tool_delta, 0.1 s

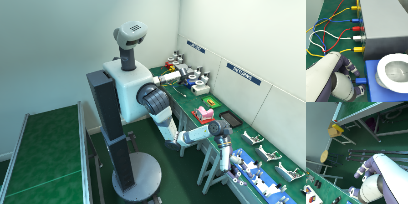R 359 643 303, 73 28 -62, -67 45 -58, 12, tips 15 28 124, 15 66 125, 6 43 74, -10 41 66, -22 39 59. L 299 851 1328, 53 84 12, 57 -25 -78, 12, tips 15 -27 124, 15 -66 125, 6 -43 66, -10 -40 59, -22 -40 54. Base. Camera 894, -1 63 78, 100 2 0

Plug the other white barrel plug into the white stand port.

R500500500500500500501t500500500i500500500m500500500r500500499l501500500 L500500500500500500501t500501500i500501500m500498505r500500503l500499504 B500500500
